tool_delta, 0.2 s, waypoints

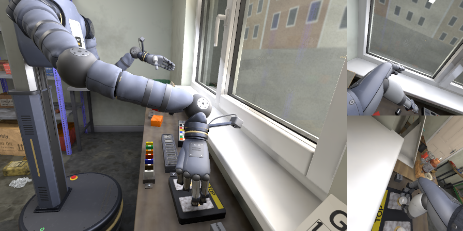R 74 331 365, 0 100 0, -11 0 -99, 14, tips 8 31 123, 25 58 125, 7 61 125, -10 43 56, -22 41 51. L -47 83 1139, 53 50 -69, -82 11 -56, 96, tips 15 12 123, 21 -106 124, 4 -106 125, -13 -107 122, -28 -104 102. Camera 376, 1 32 95, 100 -5 0

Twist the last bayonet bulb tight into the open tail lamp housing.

R499500502500500493487t510510498i498496499m499492497r500500500l501500500 L500500500
